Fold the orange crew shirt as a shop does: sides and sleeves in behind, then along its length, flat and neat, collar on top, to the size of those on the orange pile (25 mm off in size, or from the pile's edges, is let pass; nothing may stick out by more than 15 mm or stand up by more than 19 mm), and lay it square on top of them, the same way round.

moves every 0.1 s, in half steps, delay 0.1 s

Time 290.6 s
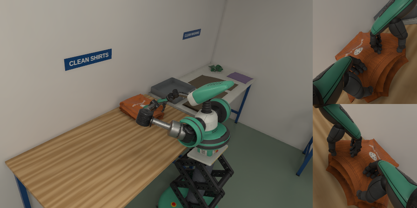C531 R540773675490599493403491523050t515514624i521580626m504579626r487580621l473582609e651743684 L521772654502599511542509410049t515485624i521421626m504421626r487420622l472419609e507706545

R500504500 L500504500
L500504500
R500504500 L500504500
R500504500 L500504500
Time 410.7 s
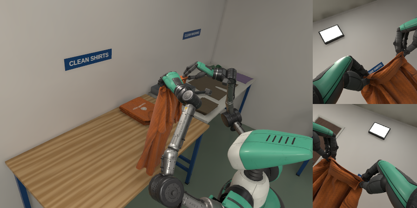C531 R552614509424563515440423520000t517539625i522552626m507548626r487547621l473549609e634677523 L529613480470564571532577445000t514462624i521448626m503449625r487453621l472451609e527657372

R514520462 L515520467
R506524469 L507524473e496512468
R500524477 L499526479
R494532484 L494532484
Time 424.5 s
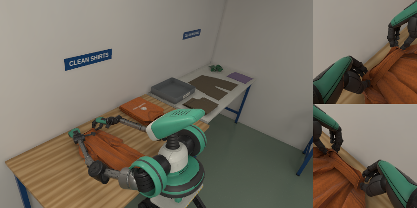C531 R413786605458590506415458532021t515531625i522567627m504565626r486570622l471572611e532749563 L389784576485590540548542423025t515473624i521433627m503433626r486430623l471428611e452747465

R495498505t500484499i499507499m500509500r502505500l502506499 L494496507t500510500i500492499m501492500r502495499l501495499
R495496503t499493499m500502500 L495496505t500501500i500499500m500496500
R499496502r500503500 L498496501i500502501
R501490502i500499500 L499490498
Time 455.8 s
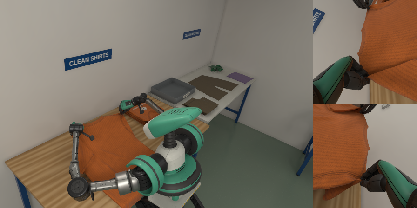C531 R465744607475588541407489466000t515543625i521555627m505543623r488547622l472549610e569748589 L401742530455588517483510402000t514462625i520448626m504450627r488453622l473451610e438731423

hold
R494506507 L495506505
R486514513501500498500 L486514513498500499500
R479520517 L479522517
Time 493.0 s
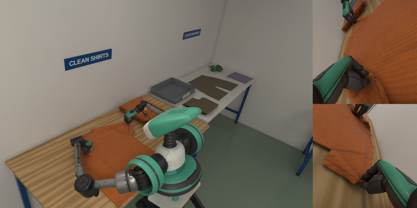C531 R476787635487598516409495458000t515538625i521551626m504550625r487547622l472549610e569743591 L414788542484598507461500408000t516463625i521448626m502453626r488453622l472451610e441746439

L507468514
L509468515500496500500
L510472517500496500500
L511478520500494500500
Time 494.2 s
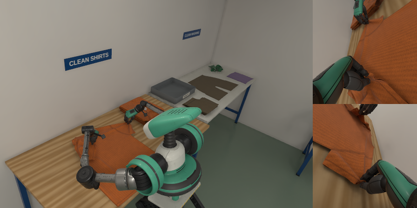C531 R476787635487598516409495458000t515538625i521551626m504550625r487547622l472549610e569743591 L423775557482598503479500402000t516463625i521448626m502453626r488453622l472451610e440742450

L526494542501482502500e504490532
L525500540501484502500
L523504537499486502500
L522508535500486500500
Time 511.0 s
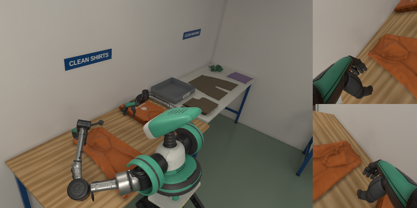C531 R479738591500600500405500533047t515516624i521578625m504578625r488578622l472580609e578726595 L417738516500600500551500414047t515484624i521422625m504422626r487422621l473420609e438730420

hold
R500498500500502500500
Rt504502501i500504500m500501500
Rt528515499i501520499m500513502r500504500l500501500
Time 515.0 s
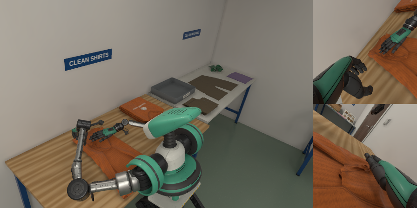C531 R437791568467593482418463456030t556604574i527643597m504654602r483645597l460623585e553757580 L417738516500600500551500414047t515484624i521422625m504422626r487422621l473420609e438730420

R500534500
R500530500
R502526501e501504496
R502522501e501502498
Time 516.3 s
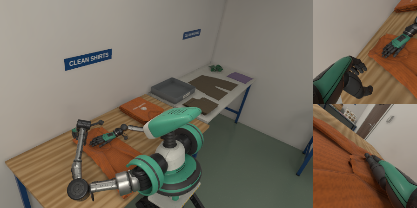C531 R436802568467593482419463455030t556604574i527643597m504654602r483645597l460623585e552760577 L417738516500600500551500414047t515484624i521422625m504422626r487422621l473420609e438730420

R500506500497500503500
R498506499497500503500
R499510498497500503500
R499508498499500504500
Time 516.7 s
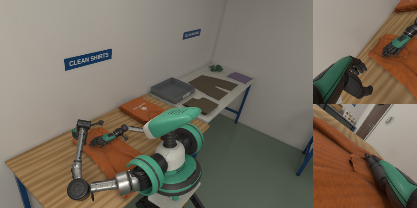C531 R436803568466592481419461456030t556604574i527643597m504654602r483645597l460623585e552761576 L417738516500600500551500414047t515484624i521422625m504422626r487422621l473420609e438730420

R500508500499500504500
R500504500499500504500
R500504500
hold
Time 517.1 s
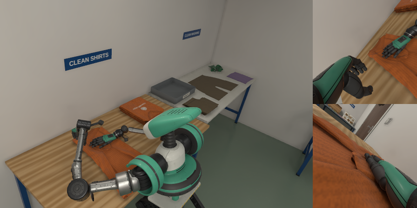C531 R436805567463591480420458456030t556604574i527643597m504654602r483645597l460623585e553763575 L417738516500600500551500414047t515484624i521422625m504422626r487422621l473420609e438730420

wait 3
R500500500
R500502500
R500504500
R500504500
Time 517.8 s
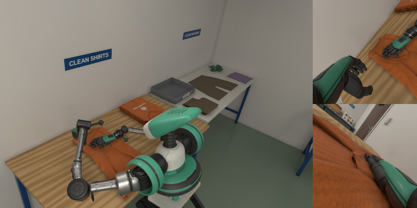C531 R436805567463591480421458456030t556604574i527643597m504654602r483645597l460623585e552763575 L417738516500600500551500414047t515484624i521422625m504422626r487422621l473420609e438730420

hold
hold
R501482498501502498500
R502462499501502496500
R502446501503504495500
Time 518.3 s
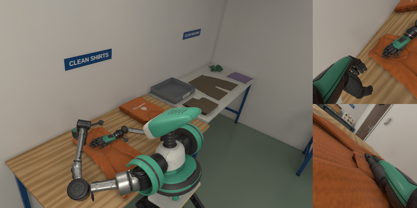C531 R436805567463591480420458457030t556604574i527643597m504654602r483645597l460623585e553763575 L417738516500600500551500414047t515484624i521422625m504422626r487422621l473420609e438730420

R504446501503504495500
R504446499503504495500
R506448502502506492500
R508446502502508492500e508464525
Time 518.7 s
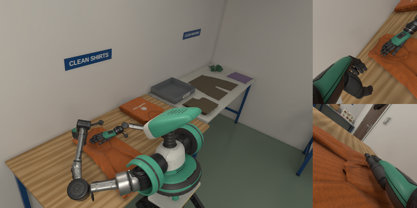C531 R436795567466592483418462458030t556604574i527643597m504654602r483645597l460623585e554758579 L417738516500600500551500414047t515484624i521422625m504422626r487422621l473420609e438730420

R512442503504508493500
R515436504504510493500
R519434505503512490500
R522432510503514488500
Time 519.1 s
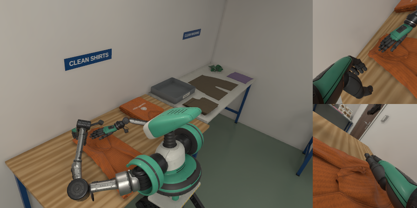C531 R438783568470594487413467463030t556604574i527643597m504654602r483645597l460623585e556751584 L417738516500600500551500414047t515484624i521422625m504422626r487422621l473420609e438730420

R526432513503514488500
R529430514503518488500
R535430517503520488500
R541432519503522488500
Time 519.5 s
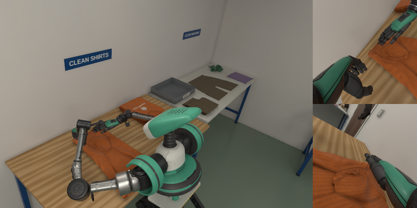C531 R444770571476597492407475472030t556604574i527643597m504654602r483645597l460623585e559744588 L417738516500600500551500414047t515484624i521422625m504422626r487422621l473420609e438730420

R544434522503522488500
R545438524501524488500
R547442527501524488500
R549448527501524488500
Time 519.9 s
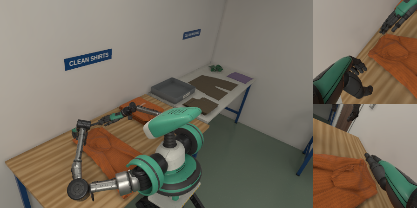C531 R452757576483598498402482487030t556604574i527643597m504654602r483645597l460623585e564737592 L417738516500600500551500414047t515484624i521422625m504422626r487422621l473420609e438730420

R551452526501524488500
R551458526499526489500e529468509
R549460527499526489500
R547466527499524489500
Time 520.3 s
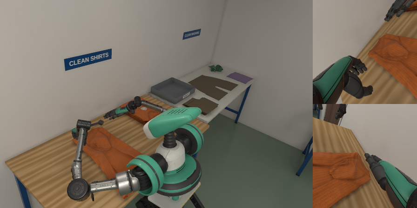C531 R462747582490599500401490505030t556604574i527643597m504654602r483645597l460623585e570731594 L417738516500600500551500414047t515484624i521422625m504422626r487422621l473420609e438730420

R545470524498522491500
R543476524498520491500
R540478523498520493500
R540480523498520493500
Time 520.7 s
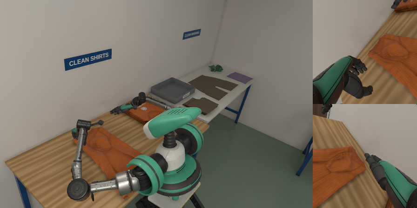C531 R472741587496600501402496522030t556604574i527643597m504654602r483645597l460623585e575727595 L417738516500600500551500414047t515484624i521422625m504422626r487422621l473420609e438730420

R536482520500518494500
R523488514
R509496504501504498500
hold
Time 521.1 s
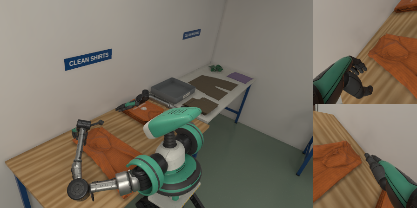C531 R479738591499600500406499533030t556604574i527643597m504654602r483645597l460623585e578725595 L417738516500600500551500414047t515484624i521422625m504422626r487422621l473420609e438730420

hold
hold
R500498500t503498501i500498502
Rt517483510i498491510m500493506r500498502
Rt522455528i497482516m500483514r502489511l502497504
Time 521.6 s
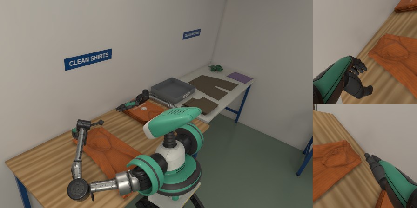C531 R479738591500600500406500533030t556604575i527643598m504654602r483645597l460623585e578725595 L417738516500600500551500414047t515484624i521422625m504422626r487422621l473420609e438730420

Rt502427542i496474520m500470518r503482515l505493508
Rt460411540i496474516m500463515r504476517l509487513
Rt445429523m500472509r503474514l509486512
Rt457462506i499489505m500485503r502481509l506490508
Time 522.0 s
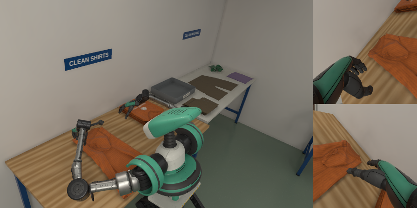C531 R479738591500600500406500533072t563532619i522617619m504622622r486626613l465616594e578725595 L417738516500600500551500414047t515484624i521422625m504422626r487422621l473420609e438730420

Rt480480497m500495501r501489504l503494504
Rt491491497
Rt493494498 B498500500
B492500500
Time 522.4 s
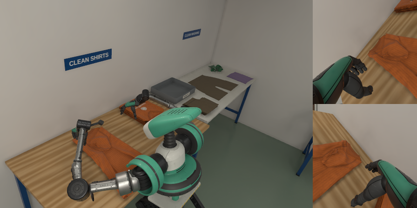C531 R479738591500600500406500533096t520490624i521606624m504607625r488607622l471604602e578725595 L417738516500600500551500414047t515484624i521422625m504422626r487422621l473420609e438730420

Rl501499501 B483501500
B473502500
Rl500500501 B464503500
B455503500
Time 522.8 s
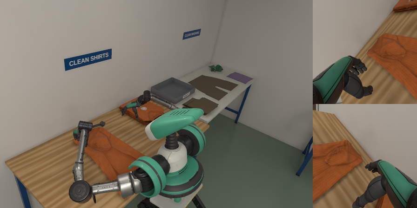C531 R483738588500600500406500533096t515487623i521606624m504607625r488607622l472604602e583725591 L421738512500600499551499414047t515484624i521422625m504422626r487422621l473420609e443730416

B447503500
B440504500
Rl500502499 B434504500
B430505499
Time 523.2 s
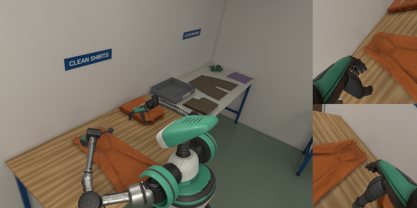C531 R498738574500600500406500533096t515487623i521606624m504607625r488607622l472603603e598725577 L436738498500600499551499414047t515484624i521422625m504422626r487422621l473420609e458730402

B427505500
B426505500
B425504500
B427504499
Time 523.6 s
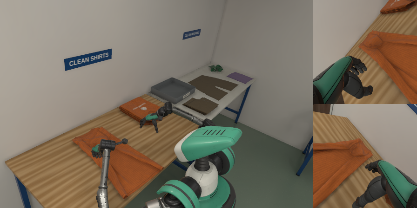C531 R519738553500600500406500533096t515487623i521606624m504607625r488607622l472605602e619725557 L457738478500600500551500414047t515484624i521422625m504422626r487422621l473420609e479730382

B429505500
B434504500
B439504500
B446503500
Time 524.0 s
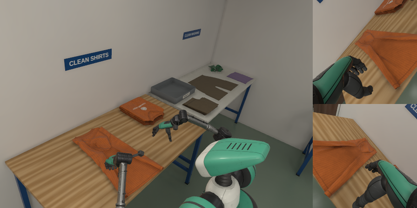C531 R541737533500600500406500533096t515487623i521606624m504607625r488607622l472605602e640725537 L479737458500600500551500414047t515484624i521422625m504422626r487422621l473420609e500730363

B453503500
B462502500
B472502499
B482502500
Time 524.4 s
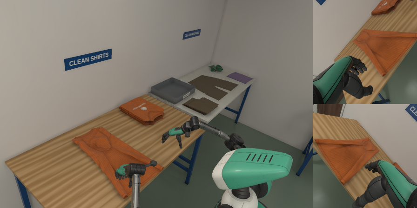C531 R555737520500600500406499533096t515487623i521606624m504607625r488607622l472605602e655725524 L493737445500600500551500414047t515484624i521422625m504422626r487422621l473420609e514730349

B491501500
hold
hold
hold
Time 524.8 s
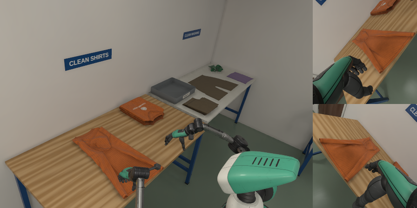C531 R559737517500600500406500533096t515487623i521606624m504607625r488607622l472605602e658725520 L496738441500600500551500414047t515484624i521422625m504422626r487422621l473420609e517730346

hold
hold
hold
hold
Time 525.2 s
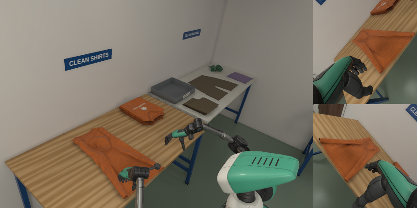C531 R559737517500600500406500533096t515487623i521606624m504607625r488607622l472605602e658725520 L496738442500600500551500414047t515484624i521422625m504422626r487422621l473420609e517730346

R498508499501500504500t500502501i500498501m500497500r500498500l500498501 L501508502503500503500
R499514496504502509500t500508501i500493501m500492500r500492500l500494503 L503514503509498504500
R500520494505502514500t500512501i500489501m500487500r500489500l500492504 L506520502511498507500
R500520494505502514500t500514501i500487500m500487500r500489500 L506520502513498507500
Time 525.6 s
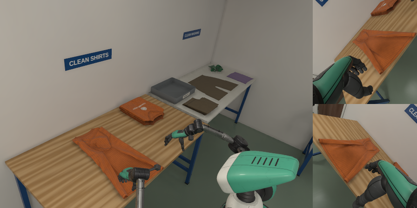C531 R558739517497600501406497534096t515489623i521602625m504603625r488603622l472602604e660725520 L496739442499600502551503414047t515484624i521422625m504422626r487422621l473420609e518731345

R499524496507502514500i500489500m500488500r500489500l500496502 L505522503513498507500
R497526495507502514500i500489500m500488500r500489500l500493503 L505524505514496508500
R497528495506502516500i500488500m500488500r500489500l500488503 L505528505514496510500
R498528493506504518500t500501498i500496500m500495500r500490500 L505530505514498510500
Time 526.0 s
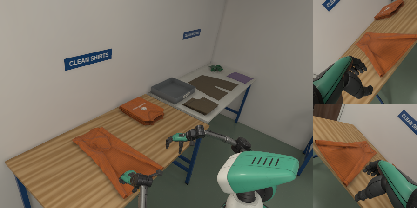C531 R557744516487599506407486535067t515505626i521586626m504587625r488588622l472594607e665728520 L497744443493599511552513416047t515484624i521422625m504422626r487422621l473420609e520733339

R498532493508504519500t500507499i500495500m500495500r500495500l500494500 L505532505516498510500
R496536493508504519500t500511500r500497500l500496500 L505534505518496511500
R495540495507504520500t500503500m500498500l500496500 L505536505518496511500
R495542495507504520500t501512499i500492499m500496499 L504538507518496511500
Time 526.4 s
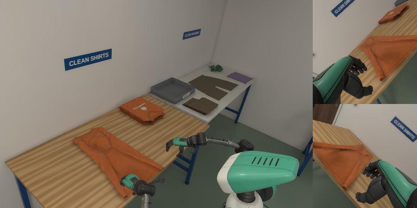C531 R556750515475596511411473536053t515511624i521579626m504578625r488580622l472583609e671731519 L498750445485596522553526419047t515484624i521422625m504422626r487422621l473420609e523735332

R497542495509504521500t500503500i500499500m499500500 L504540509519496513500
R497542495509504521500t500509499i500497499m500498500 L504542509519496513500
R495544495509504521500t499498500i500504500m500502500 L502544507519498513500
R495546495510506519500m500501500 L502544507517498513500
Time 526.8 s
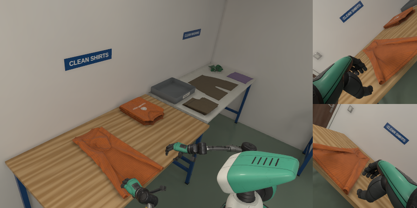C531 R555758514461591516417458536043t515518624i521575625m504577625r488579622l472580609e677735517 L498758447476591534552541425047t515484624i521422625m504422626r487422621l473420609e526738327

R495546497510506519500 L500544508517496513500
R494544498510504519500 L499542510517496513500
R494542500510504517500e504528491 L499540510515498512500
R494540500510506517500e501528490 L498538508515498512500
